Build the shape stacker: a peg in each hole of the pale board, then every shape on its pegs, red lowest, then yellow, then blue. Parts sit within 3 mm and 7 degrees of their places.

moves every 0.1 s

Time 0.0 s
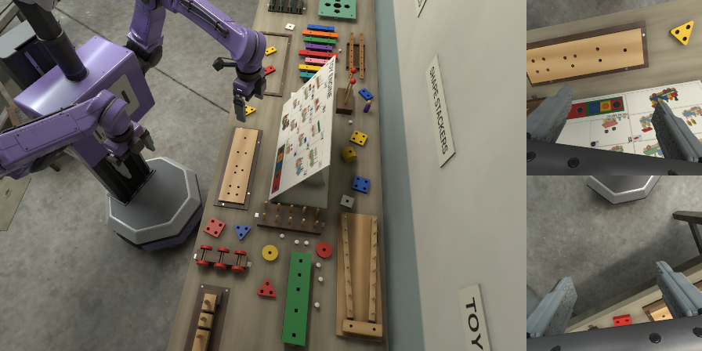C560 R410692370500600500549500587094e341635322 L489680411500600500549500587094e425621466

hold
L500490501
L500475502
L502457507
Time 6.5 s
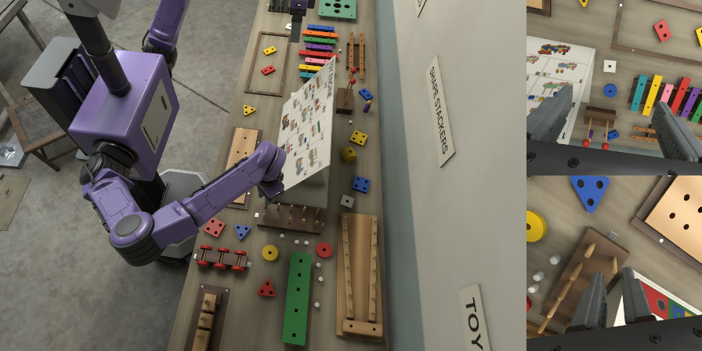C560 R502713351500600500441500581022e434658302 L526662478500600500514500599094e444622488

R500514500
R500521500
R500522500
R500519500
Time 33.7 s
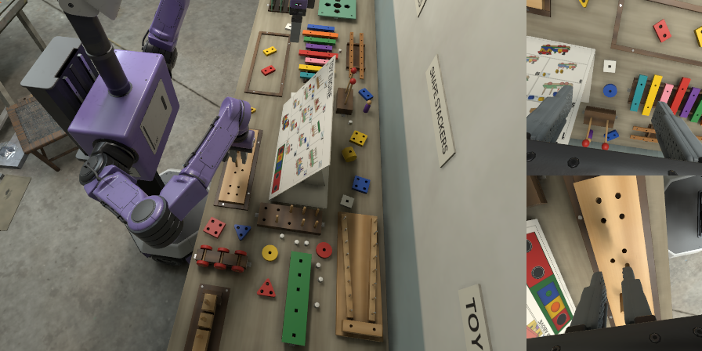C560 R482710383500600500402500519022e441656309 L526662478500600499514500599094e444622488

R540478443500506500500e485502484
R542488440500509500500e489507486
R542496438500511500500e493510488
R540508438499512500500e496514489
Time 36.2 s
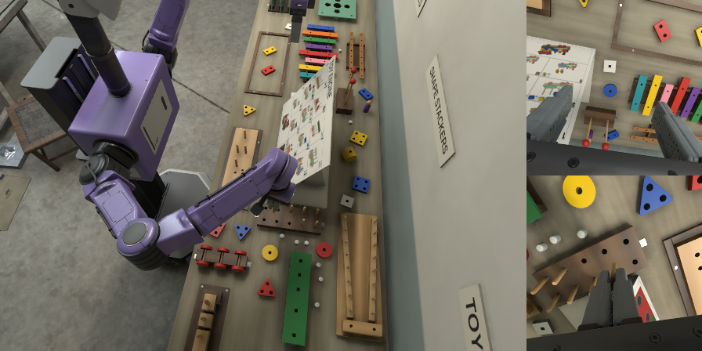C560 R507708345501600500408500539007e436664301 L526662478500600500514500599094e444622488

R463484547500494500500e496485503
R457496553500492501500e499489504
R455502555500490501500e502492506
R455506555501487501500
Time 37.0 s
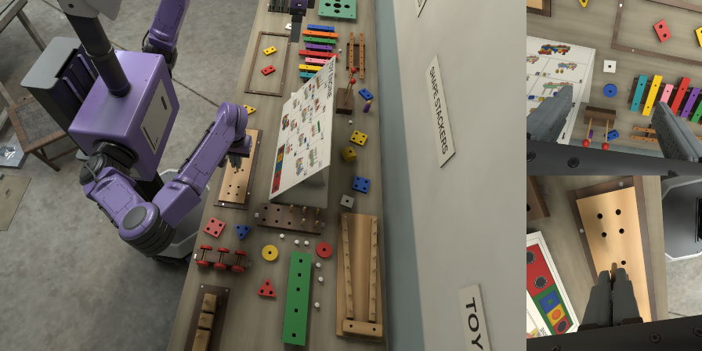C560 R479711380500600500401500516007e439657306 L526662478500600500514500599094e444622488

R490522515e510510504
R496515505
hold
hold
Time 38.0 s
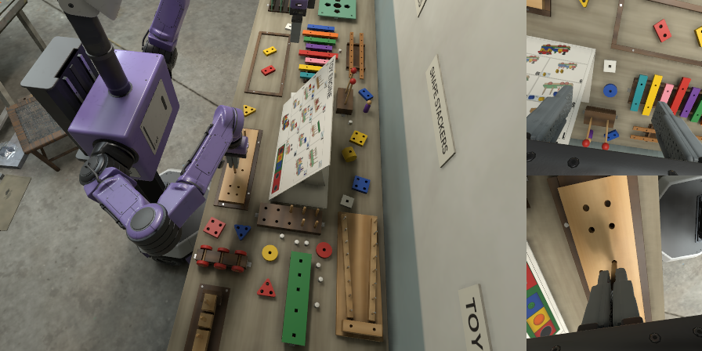C560 R476718384500600500401500515007e441660307 L526662478500600500514500599094e444622488

R500507500
R500506500
R500506500
R500506500
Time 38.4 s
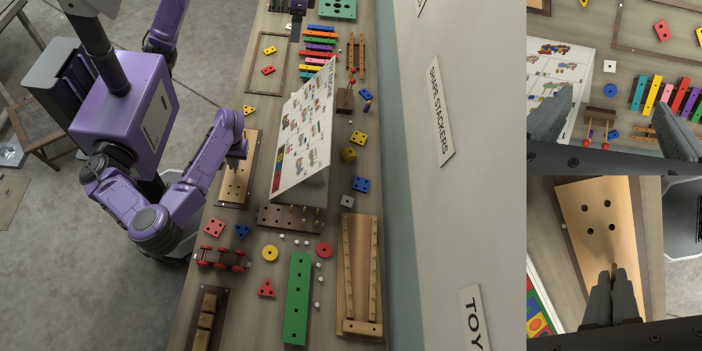C560 R476720384500600500401500515007e442661307 L526662478500600500514500599094e444622488

R500507500
R500507500
R500506500
R500504500
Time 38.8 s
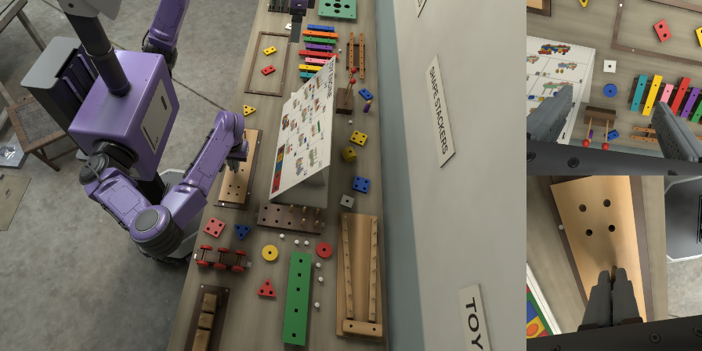C560 R476723384500600500401500515007e442662307 L526662478500600500514500599094e444622488

hold
hold
hold
hold
hold
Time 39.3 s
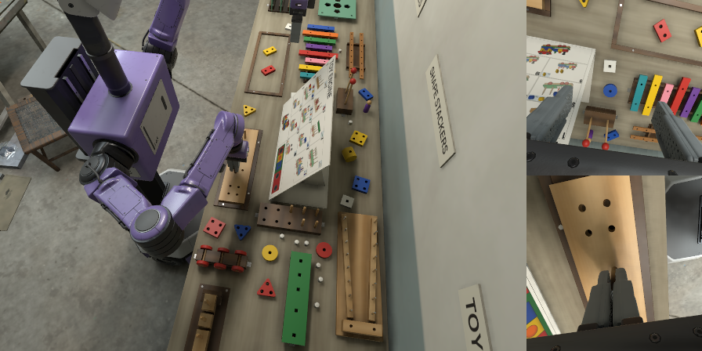C560 R476723384500600500401500515007e442662307 L526662478500600500514500599094e444622488

R499500500500500500515
hold
hold
R500500500
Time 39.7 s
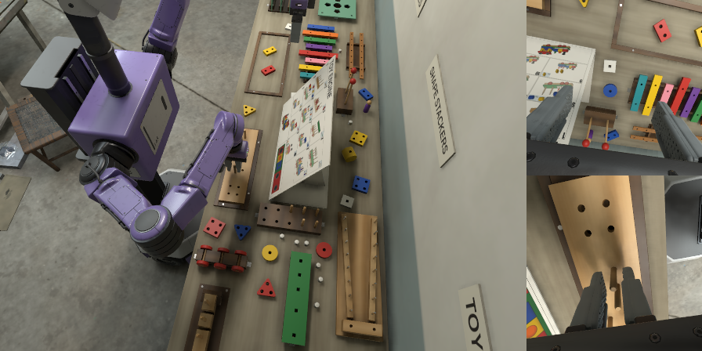C560 R476723384500600500401500515022e442662307 L526662478500600500514500599094e444622488

hold
hold
R502485497501500500500
R505471492502500500500e490494493
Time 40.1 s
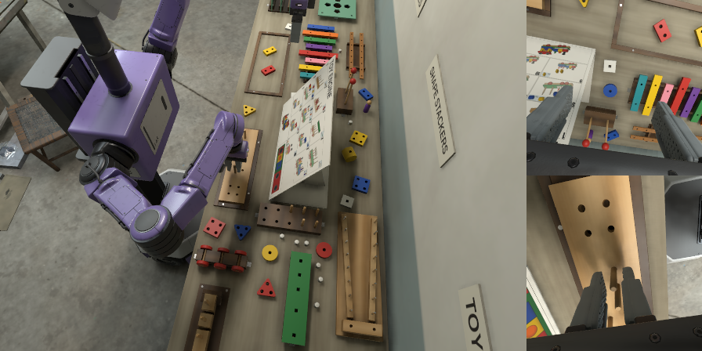C560 R476722384500600501401500515022e442661307 L526662478500600500514500599094e444622488

R514463477505500499500
R523468462507500499500
R532477448508500499500
R537486443509500499500
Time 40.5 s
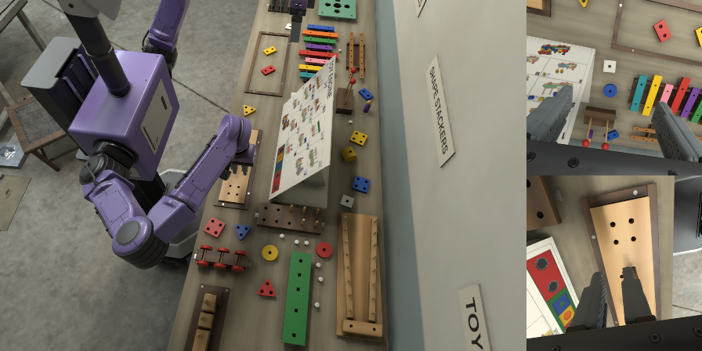C560 R484710372501600509401500515022e434662299 L526662478500600500514500599094e444622488

R540492442510500499500e482521480
R543494445511500498500e489521486
R549495452512501498500e500517495
R554497462513501497500e512512504
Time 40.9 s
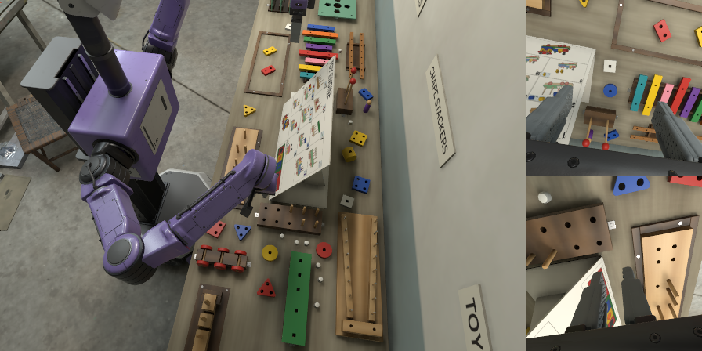C560 R499707351503597523401499515022e429669294 L526662478500600500514500599094e444622488

R556502481512501498500e523510513
R552510498509500498500
R541524509506500498500
R528537512503501498500
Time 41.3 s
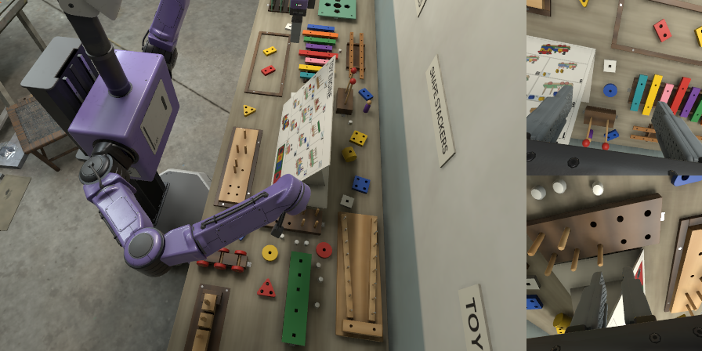C560 R518710347504593536401499515022e438673299 L526662478500600500514500599094e443622488

R515540508
R506534505
R501520502
R500509502
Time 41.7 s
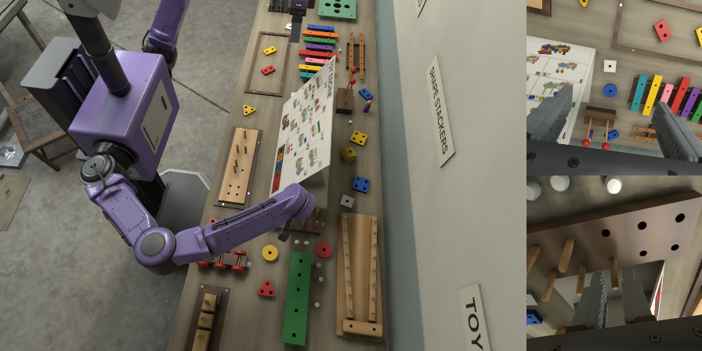C560 R522723349505593537401500516022e440677300 L526662478500600500514500599094e443622488

hold
hold
hold
R500500500501500500478
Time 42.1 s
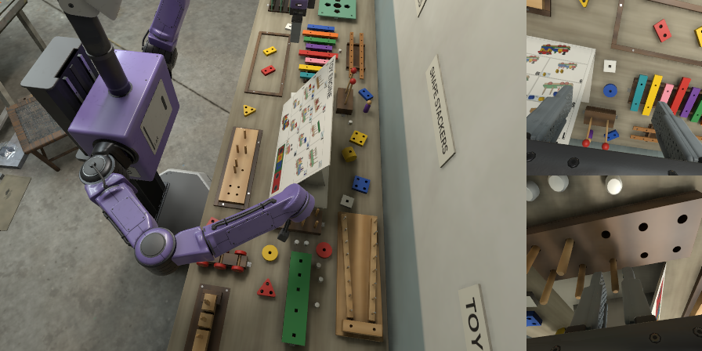C560 R522723349506593536401500516022e440678300 L526662478500600500514500599094e444622488

hold
hold
hold
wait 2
R499480500500498500500e502497502
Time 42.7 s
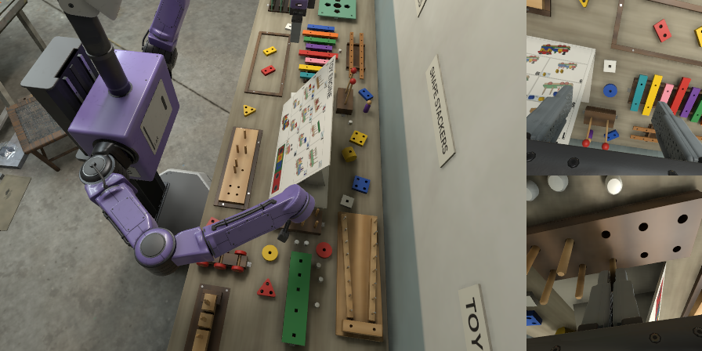C560 R522723349506593537401500516007e440678300 L526662478500600500514500599094e444622488

R496460501500495500500
R485446501499488500500
R470447503499481500500
R452461506500475500500
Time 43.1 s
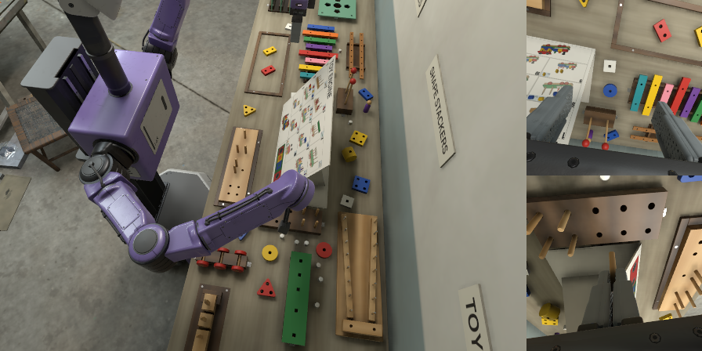C560 R515704350500593537400501499007e439672300 L526662478500600500514500599094e444622488

R439478510500472501500e476494483
R434495519500471501500e478503483
R435505530500472501500e484504488
R437511540500476501500e488505491
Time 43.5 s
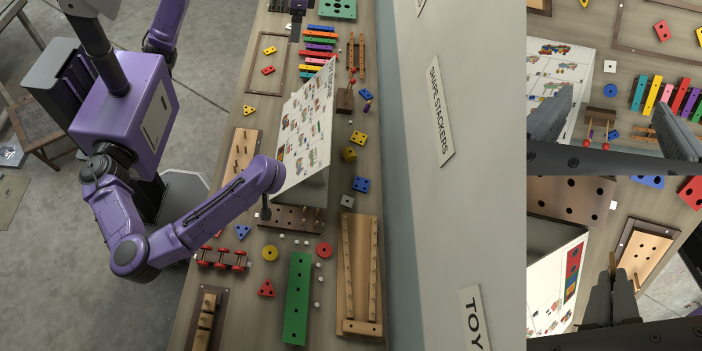C560 R492702358488593535406501465007e431671295 L526662478500600500514500599094e444622488

R440516543500481501500e492505494
R447524538500483501500e496508496
R458532529500484501500e499512497
R474534517500487501500e503516499
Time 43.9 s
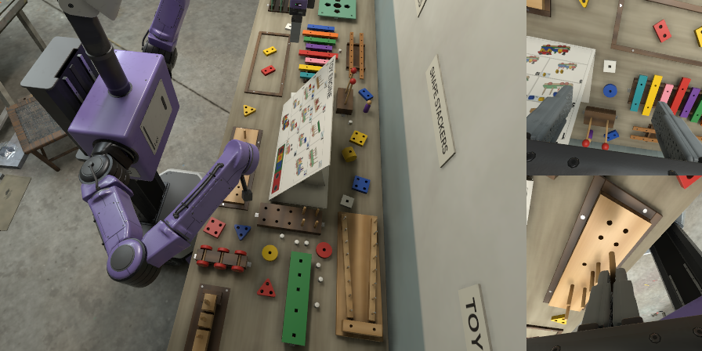C560 R474711371480593530416500445007e429674293 L526662478500600500514500599094e444622488

R487529508501491501500e502514499
R496518502501495501500
hold
hold
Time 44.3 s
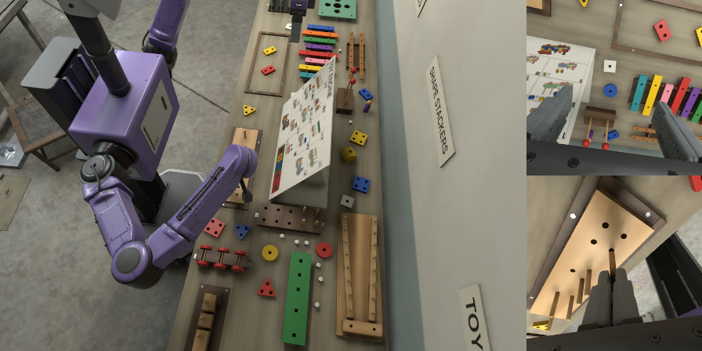C560 R472717372478593530420500440007e430678292 L526662478500600500514500599094e444622488

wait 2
R500501500
R499502500
R499504501
R500505500
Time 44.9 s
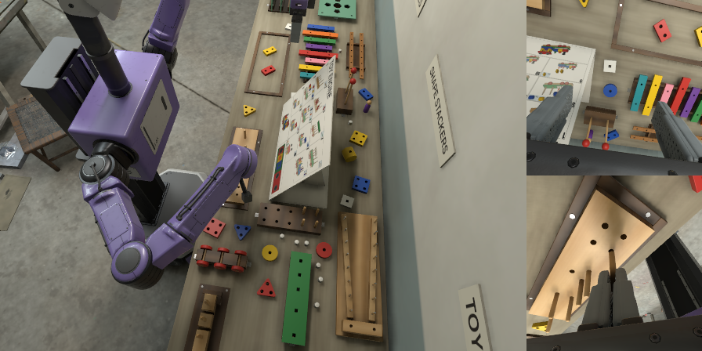C560 R472718372478593530420500440007e429678292 L526662478500600500514500599094e444622488

R500506500
R500506500
R500507500
R500507500
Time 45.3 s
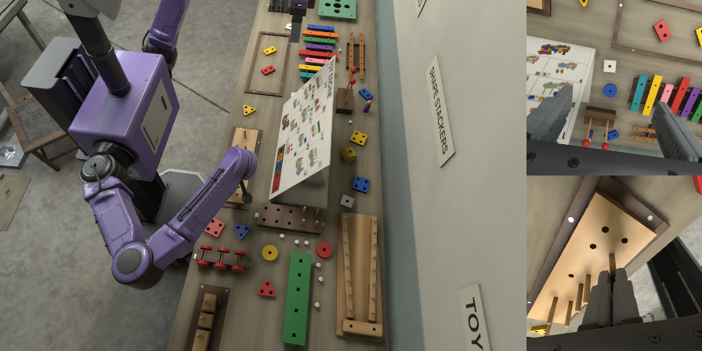C560 R472721372478593530420500440007e430679292 L526662478500600500514500599094e444622488

R500507500
R500506500
R500504500
R500502500
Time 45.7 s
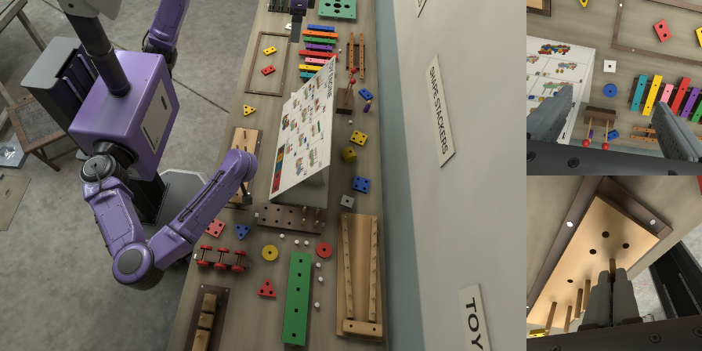C560 R472723372478593530420500440007e429680292 L526662478500600500514500599094e444622488

hold
hold
R500500500500500500515
hold
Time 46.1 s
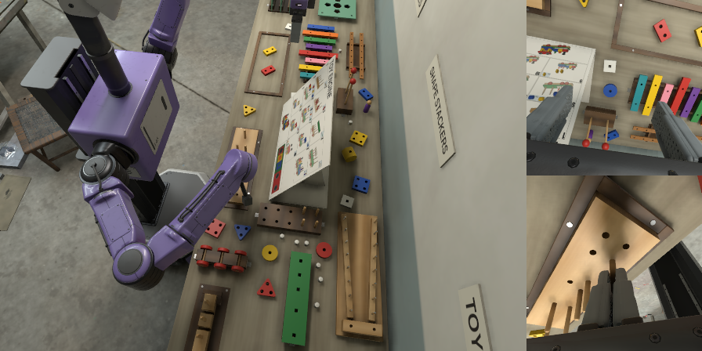C560 R472723372478593530420500440020e429680292 L526662478500600500514500599094e444622488

hold
hold
hold
hold
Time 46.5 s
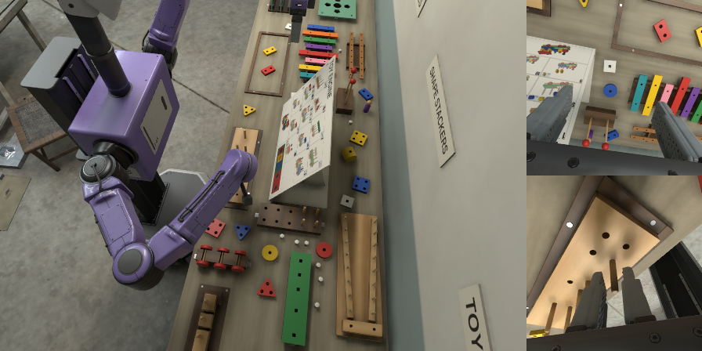C560 R472723372478593530420500440022e429680292 L526662478500600500514500599094e444622488

R503484498
R508469493500501500500
R522464482500504500500
R536470470500507500500e504491504
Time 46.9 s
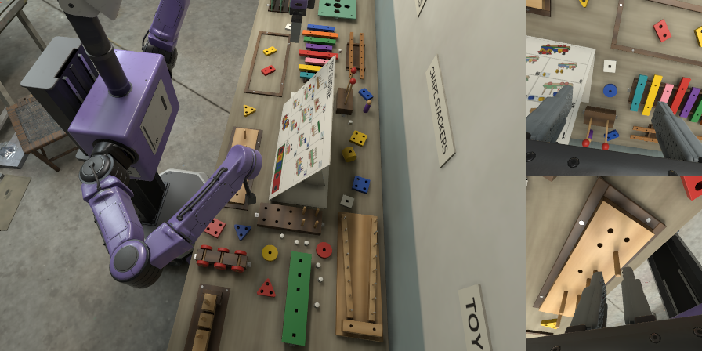C560 R477713368479593531418500443022e429676293 L526662478500600500514500599094e444622488

R549481460500510500500
R556488455500512500500
R559492454499515500500
R560492457499518500500e517496513
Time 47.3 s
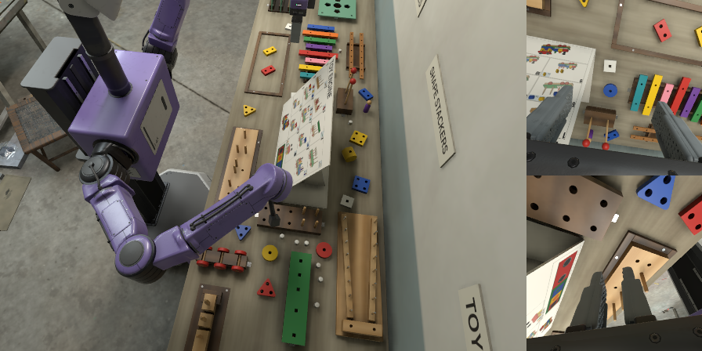C560 R498708351483593534410499457022e433674295 L526662478500600500514500599094e444622488

R563492464499523499500e521496517
R565494473500527499500e526497522
R564500489500530499500e528498526
R559509504499532499500e526502526
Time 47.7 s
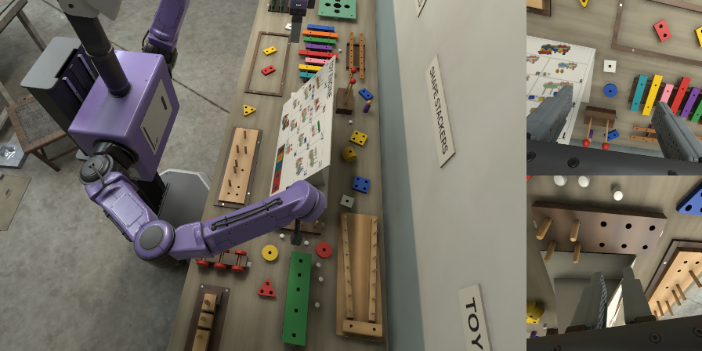C560 R518706343493592538401499485022e442672303 L526662478500600500514500599094e443622488

R546526514499528499500
R531538515499522499500
R517542509500513499500
R507535504500507499500
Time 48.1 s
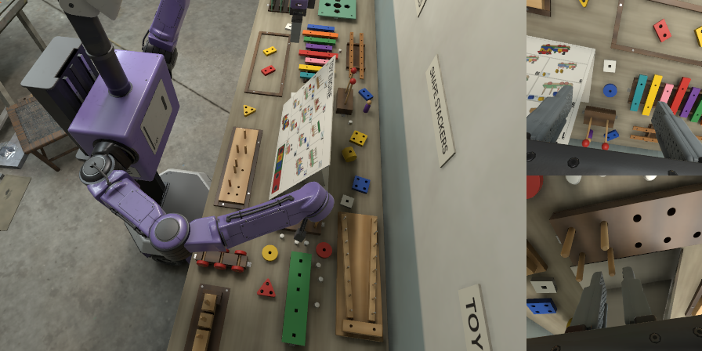C560 R532719348505593537401499514022e448676308 L526662478500600500514500599094e443622488

R502522501
R500509501
hold
hold
hold
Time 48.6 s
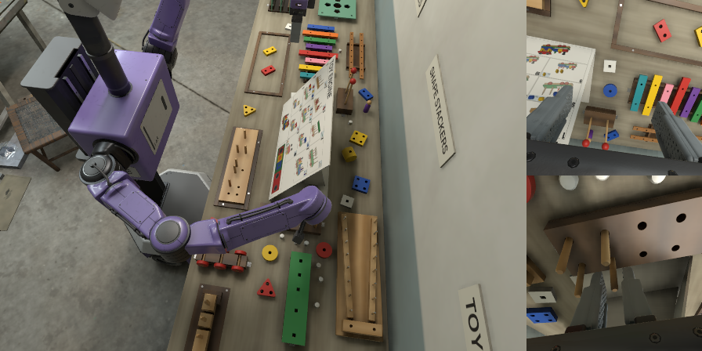C560 R532723348506593537401500516022e447678308 L526662478500600500514500599094e444622488

R500500500500500500478
hold
hold
hold
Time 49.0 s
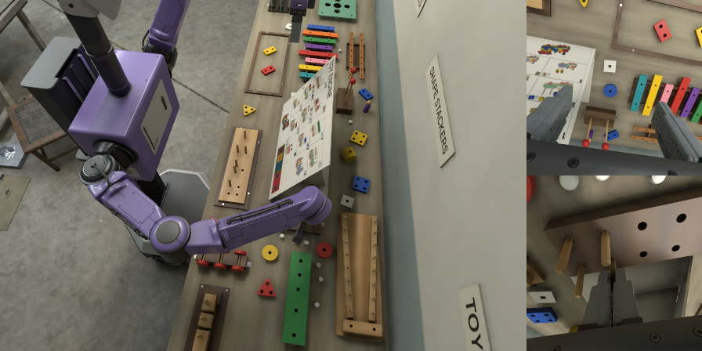C560 R532723348506593537401500516007e447678308 L526662478500600500514500599094e444622488

hold
hold
R499481500500498500500
R496462499500496500500
R485448498500491500500e496482499
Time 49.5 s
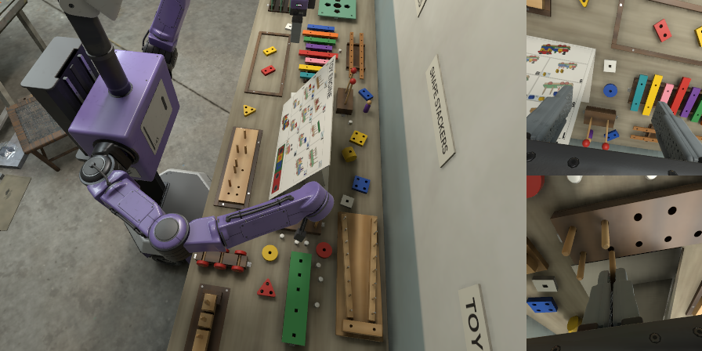C560 R532717348505593537401500514007e447675308 L526662478500600500514500599094e444622488

R471451496500485500500
R452467493500479500500
R438485492500475500500
R430501500500473501500e463506467
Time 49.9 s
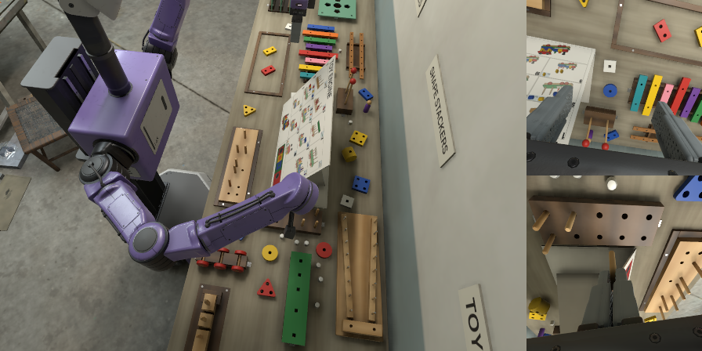C560 R513703345496593537401501487007e440671301 L526662478500600500514500599094e444622488

R429509511500472502500e467509473
R432514527500474502500e476510481
R437516537500477502500
R444519541500479501500
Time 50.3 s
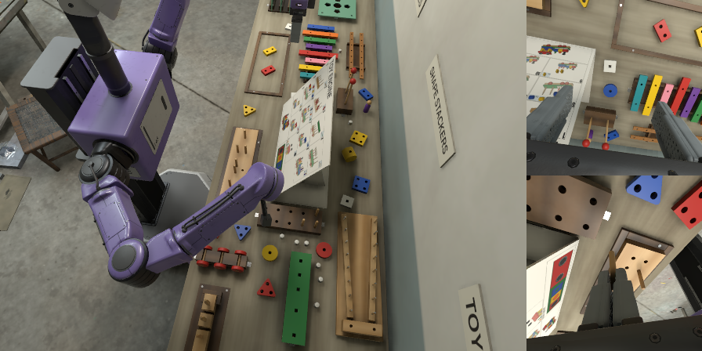C560 R489708355484593533410500456007e429674293 L526662478500600500514500599094e444622488

R452522536500481501500
R467524525501485501500
R482523513501490501500
R493516505501494501500
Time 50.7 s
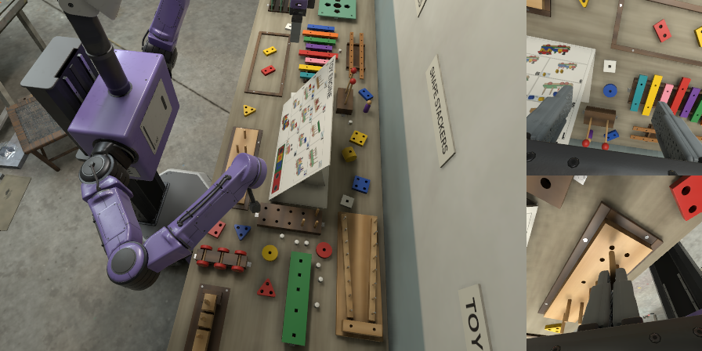C560 R478716364478593530419500441007e428676292 L526662478500600500514500599094e444622488

hold
hold
hold
hold
R500502500
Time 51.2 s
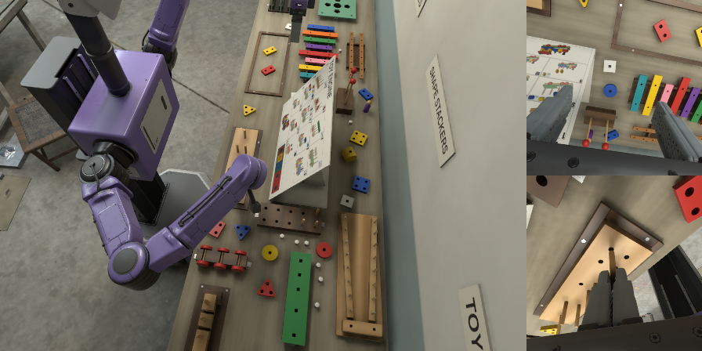C560 R478717364477593530420500440007e428677292 L526662478500600500514500599094e443622488

R500503500
R500505500
R500506500
R499507500
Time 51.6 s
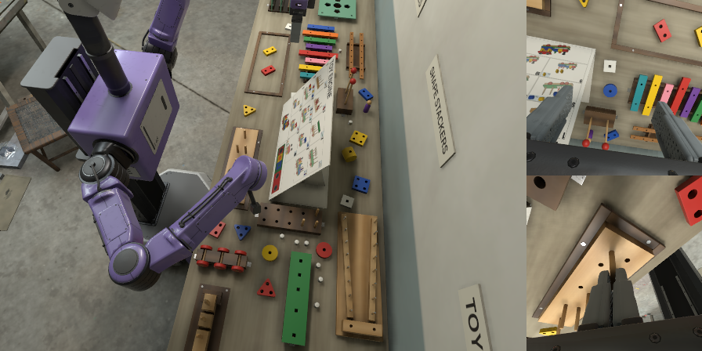C560 R478719364477593530420500440007e428678292 L526662478500600500514500599094e443622488

R499506500e499506499
R500506500
R500506500
R500507500
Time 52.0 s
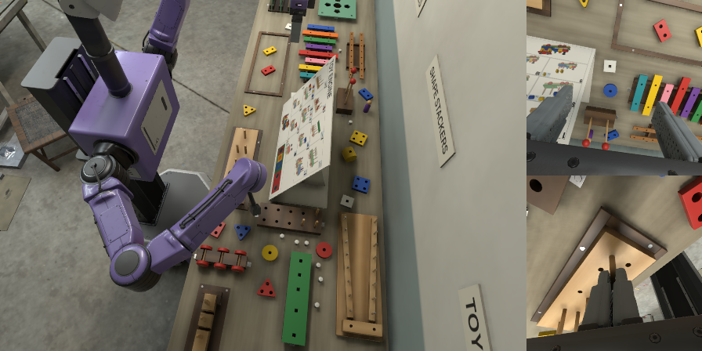C560 R478721364477593530420500440007e428680291 L526662478500600500514500599094e444623487

R500506500
hold
R500501500
hold
hold
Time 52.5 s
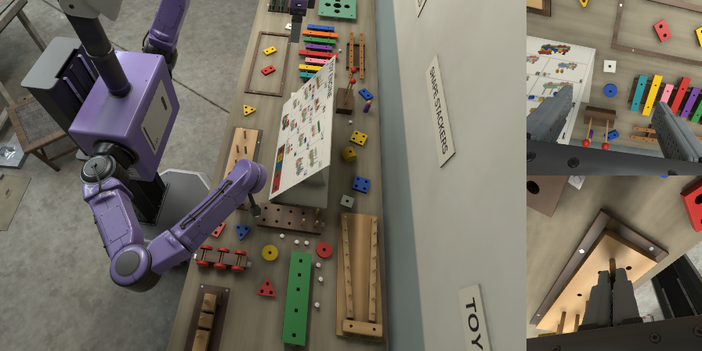C560 R478723364477593530420500440007e428680291 L526662478500600500514500599094e444623487

R500500500500500500515
hold
hold
hold
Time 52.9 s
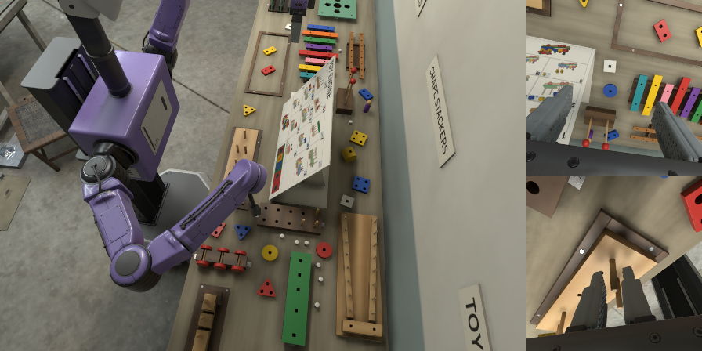C560 R478723364477593530420500440022e428680291 L526662478500600500514500599094e444623487

hold
hold
R504483498499503500500
R510467495499506500500
